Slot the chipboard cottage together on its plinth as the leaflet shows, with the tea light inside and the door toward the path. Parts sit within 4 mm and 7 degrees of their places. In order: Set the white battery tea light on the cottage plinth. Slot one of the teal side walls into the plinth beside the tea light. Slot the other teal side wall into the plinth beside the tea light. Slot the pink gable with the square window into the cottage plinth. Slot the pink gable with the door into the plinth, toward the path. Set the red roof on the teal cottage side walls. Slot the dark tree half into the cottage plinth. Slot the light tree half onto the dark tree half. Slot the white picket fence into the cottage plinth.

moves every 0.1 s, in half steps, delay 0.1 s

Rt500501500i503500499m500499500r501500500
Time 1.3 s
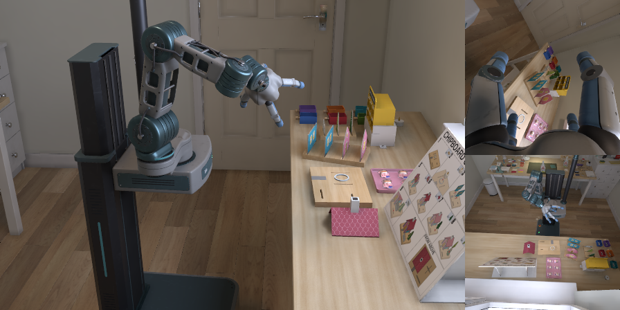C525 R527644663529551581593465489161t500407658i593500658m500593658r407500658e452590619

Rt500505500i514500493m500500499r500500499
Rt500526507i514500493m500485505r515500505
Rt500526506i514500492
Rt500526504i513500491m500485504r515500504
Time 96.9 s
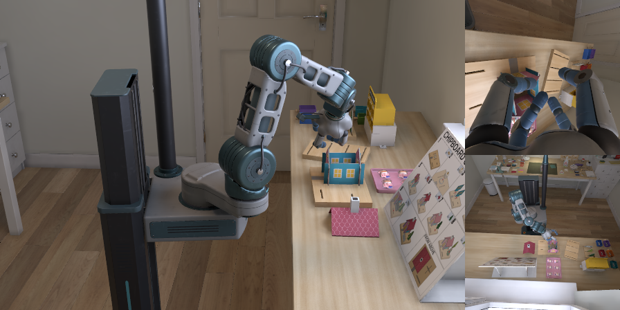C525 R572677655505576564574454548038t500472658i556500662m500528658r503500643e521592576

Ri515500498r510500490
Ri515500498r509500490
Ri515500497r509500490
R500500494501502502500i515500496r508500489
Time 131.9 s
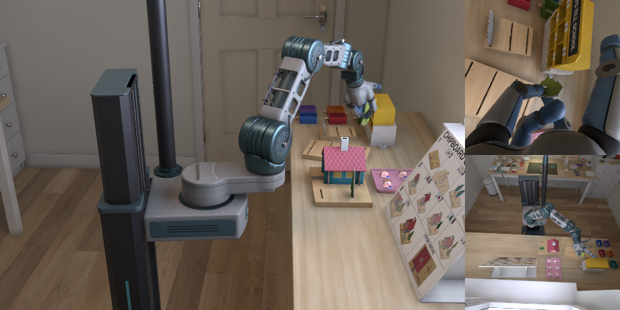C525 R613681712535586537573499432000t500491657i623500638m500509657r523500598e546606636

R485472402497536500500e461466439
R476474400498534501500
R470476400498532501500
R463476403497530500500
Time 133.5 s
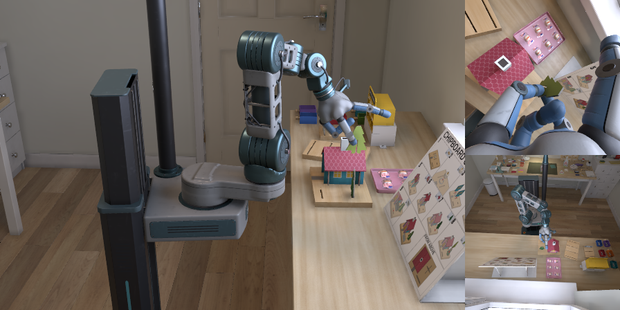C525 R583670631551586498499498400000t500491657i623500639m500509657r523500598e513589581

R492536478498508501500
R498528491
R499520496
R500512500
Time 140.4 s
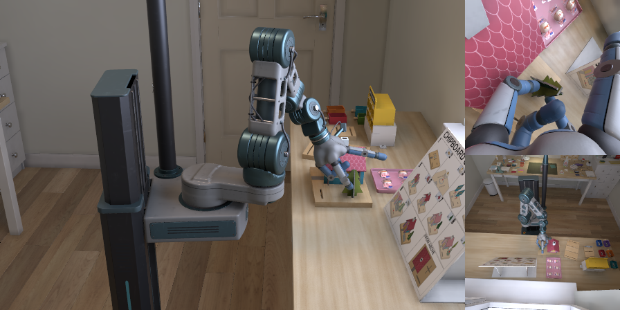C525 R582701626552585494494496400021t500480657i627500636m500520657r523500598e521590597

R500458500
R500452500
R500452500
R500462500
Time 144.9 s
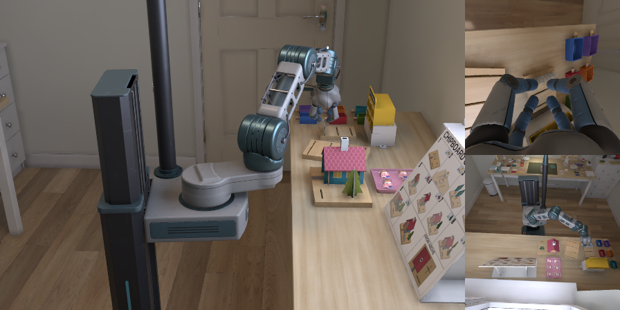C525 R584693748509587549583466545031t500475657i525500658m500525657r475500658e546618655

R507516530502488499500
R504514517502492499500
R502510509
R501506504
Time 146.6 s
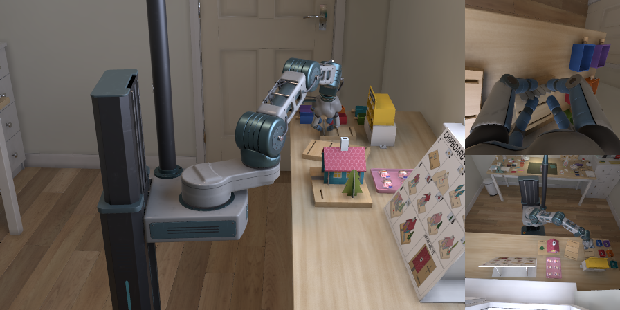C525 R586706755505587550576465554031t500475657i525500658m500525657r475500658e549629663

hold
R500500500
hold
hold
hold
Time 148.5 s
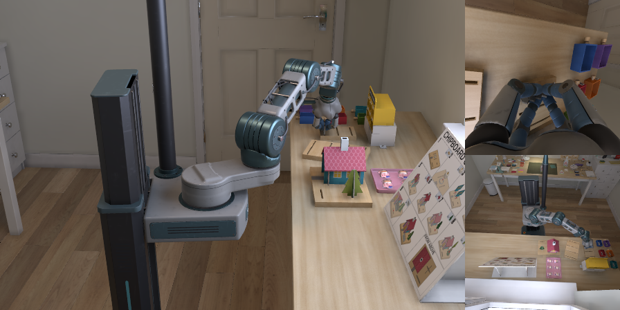C525 R586707755505587550576465554004t500488656i511500657m500511656r489500657e549629663

R498478494t500519488i469500477m500470477r532500476
R495468488
R490466469
R482470445
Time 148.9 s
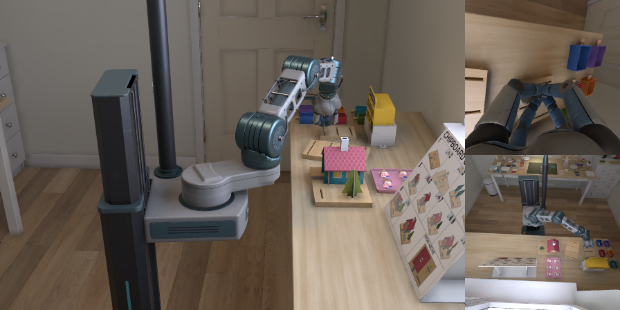C525 R585702754505587550576464554003t500489655i511500657m500511656r490500657e549626662

R471476422e485448426
R463480410500498500500e480444417
R458484404
R454488403
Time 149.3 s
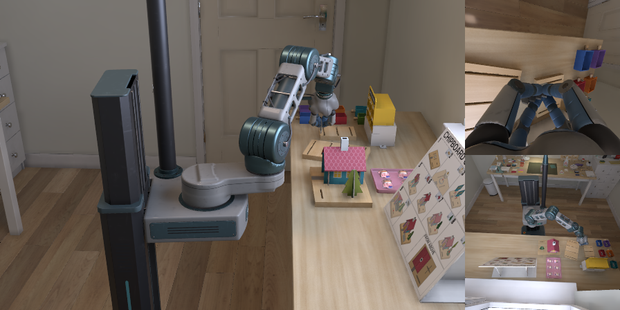C525 R579697737505586550576464554003t500489655i511500657m500511656r490500657e545615648

R454490403
R456492401
R454492403
R454494403
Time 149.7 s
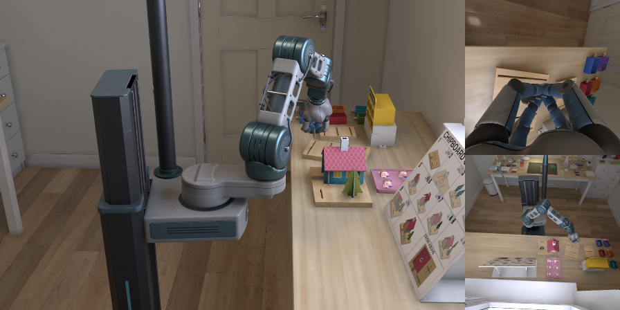C525 R569695716505586550575464555003t500489655i511500657m500511656r490500657e539604630

R456494401
R458494402
R460492400
R464492399
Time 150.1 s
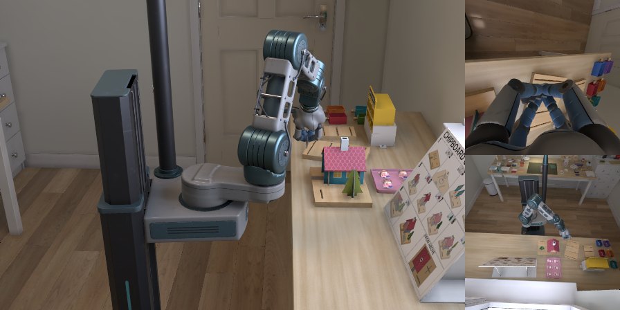C525 R560693695505586550575464555003t500489655i511500656m500511656r490500657e531596612

R470492397498498501500t500518489
R475492396
R483490396
R494488395
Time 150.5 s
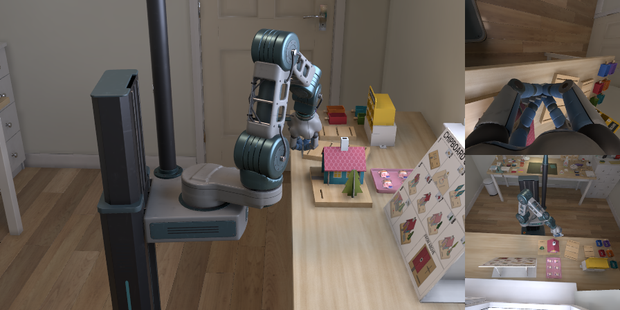C525 R554692673505586550575464555003t500489655i511500657m500511656r490500657e523591594

R509488396
R525488397
R539494401498498501500
R545504404
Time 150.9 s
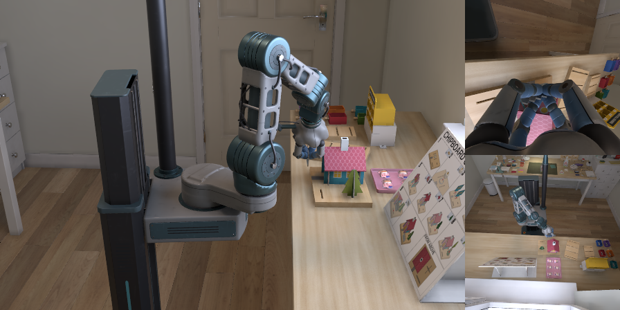C525 R556689651505586550575464555003t500489655i511500657m500511656r490500657e515590578

R540520411
R526536423
R515546443
R506548464
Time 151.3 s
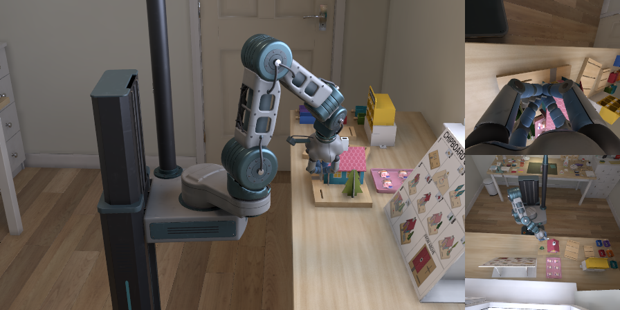C525 R563694633504586550575464556003t500489655i511500656m500511656r490500657e516590573

R501540483
R501528492500500500500
R500518497
R499512498
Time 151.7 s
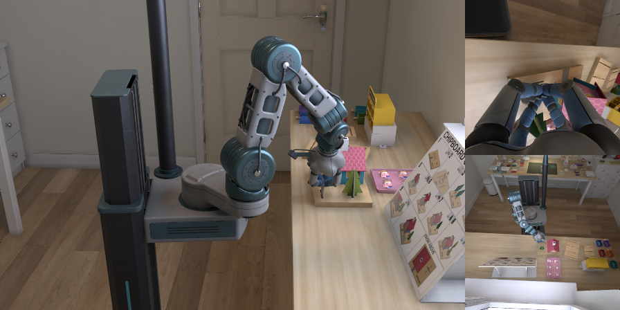C525 R564702630504586550575464556003t500489655i511500656m500511656r490500657e522592574

R500506500
hold
hold
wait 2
R500502500499500498500t500517490i468500476m500469477r532500475e495504494
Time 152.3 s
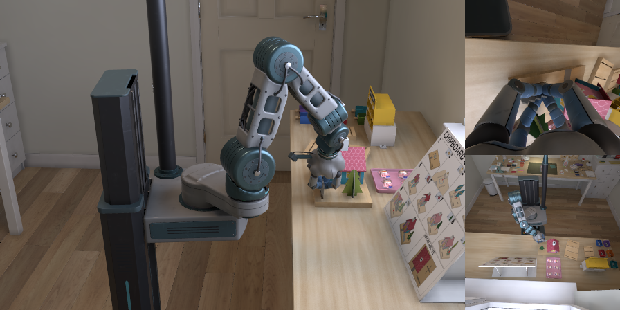C525 R564703630504587550575464556003t500489655i511500656m500511656r490500657e523592574

R497504500499500496500e491506492
R497504500
R500506500
R501508502
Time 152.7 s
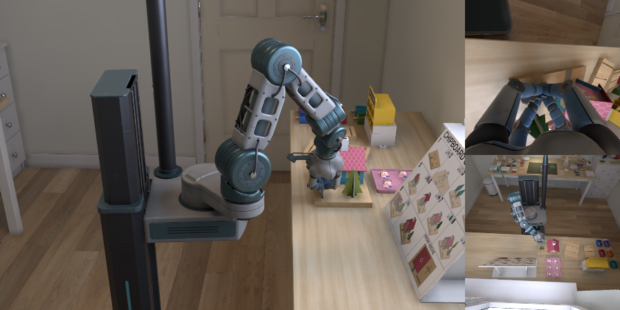C525 R563704630505587550574463556003t500489655i511500656m500511656r490500657e522593573

R500508500
R500510500
R500512500
R499510498
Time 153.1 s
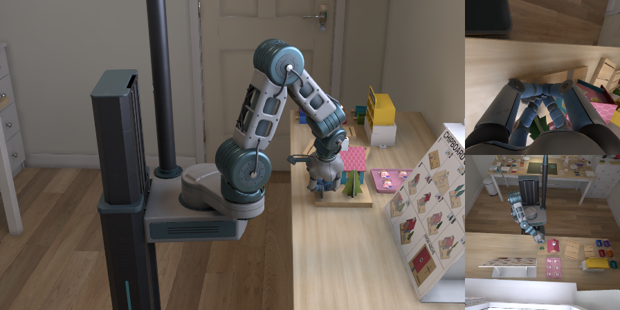C525 R564706630505587550574463556003t500489655i511500656m500511656r490500657e523594574

R499508498
R500506500
hold
R500502500
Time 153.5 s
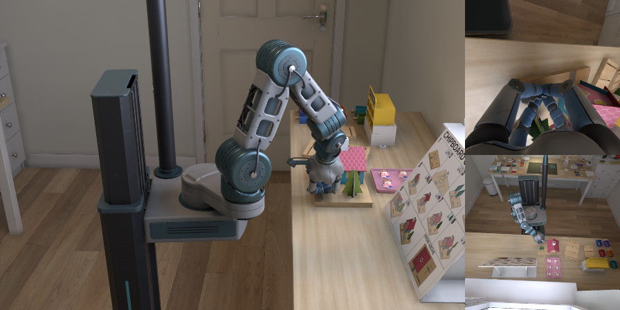C525 R563707630505587550574463556003t500489655i511500656m500511656r490500657e525594574

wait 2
Rt500509496i483500490m500483490r518500489
Rt500499500i499500500m500499500r501500500
Rt500498500i502500500m500502500r498500500
Rt500496500i504500500m500504500r496500500
Rt500489500i512500499m500511499r488500499
Rt500484501i516500500m500516500r483500500
Rt500488501r486500500
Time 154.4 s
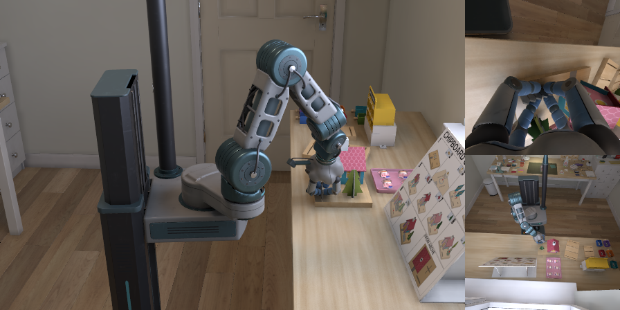C525 R563708630505587550574463556020t500480656i519500657m500519657r481500657e525594574

Ri506500501m500506501
Rt500495502r494500501
Rt500497501i496500499m500497499r501500500
Rt500501500i491500497m500492497r507500498
Rt500504498i488500495m500488495r511500496
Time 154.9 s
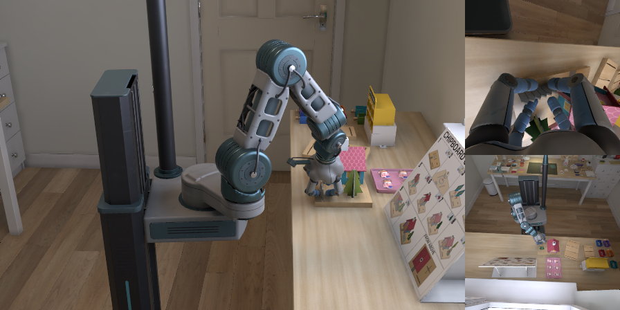C525 R564707630506587550574463556033t500475656i526500657m500527657r474500656e525594574

Rt500504499m500491496
Rt500496503i507500503m500506503r493500503
R500496500t500495503i510500504
R500492500t500494503
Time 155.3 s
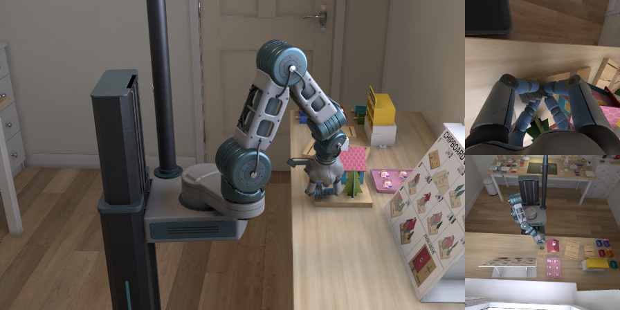C525 R564708630505587550574463556025t500477656i521500655m500521655r479500655e525594575

R500486500
R500476500t500497501
R500460500t500499500
R500446500t500500499
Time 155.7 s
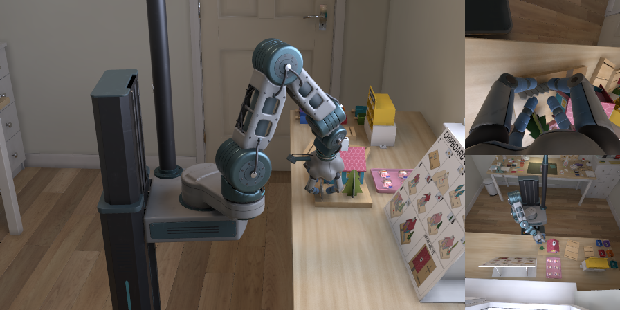C525 R563704630505587550574463556036t500472658i527500657m500527658r473500657e522593573

R496434501503500500500
R486426502507498499500t500501500
R467426502514498498500
R449436504523500499500
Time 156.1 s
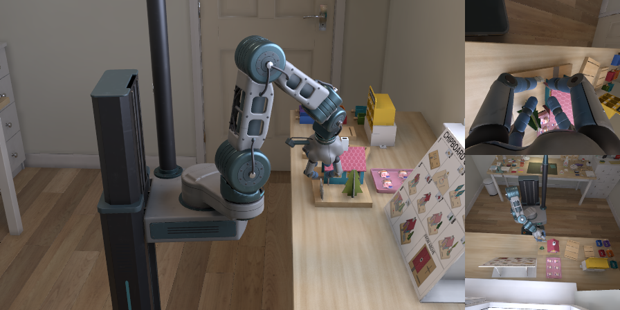C525 R561689630506585553574461555036t500472657i527500657m500527658r472500657e512590569

R441454505523500499500
R446470504520500499500
R457482505514500498500
R470490505510498499500
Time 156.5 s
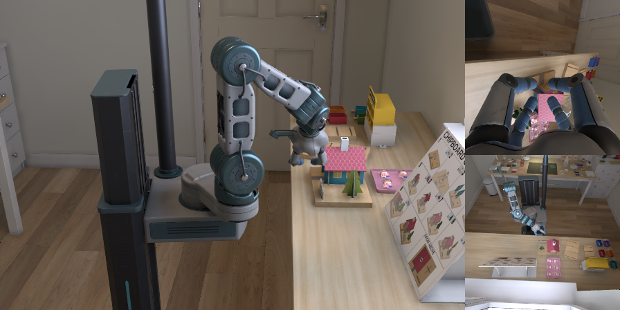C525 R550680631507576565573452548036t500473658i527500657m500527658r472500657e498589563

R481494503
R490496501
R494498500501500502500
hold
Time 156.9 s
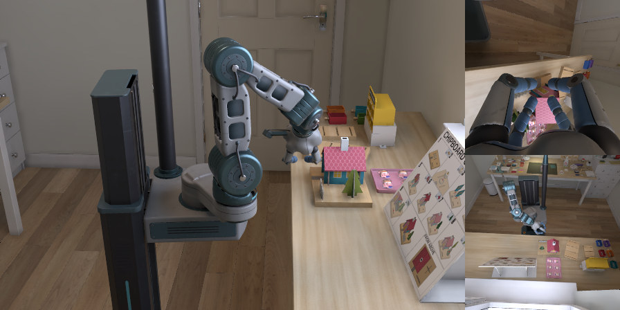C525 R546678631507574567573450547036t500473658i527500657m500527658r472500657e493589561

hold
hold
hold
hold
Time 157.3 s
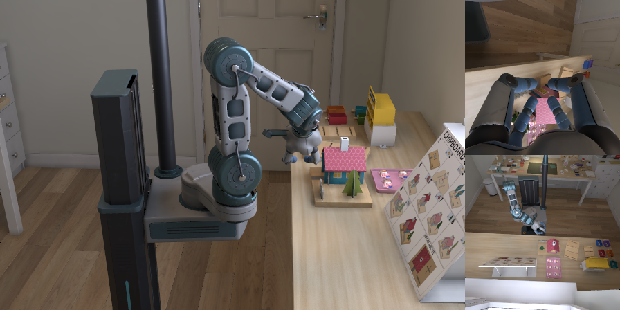C525 R546678631507574567573450547036t500473658i527500657m500527658r472500657e494589561

hold
hold
hold
hold
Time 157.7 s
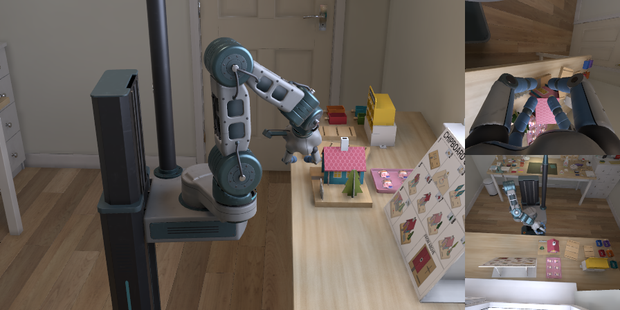C525 R546678631507574567573450547036t500473658i527500657m500527658r472500657e494589561

done
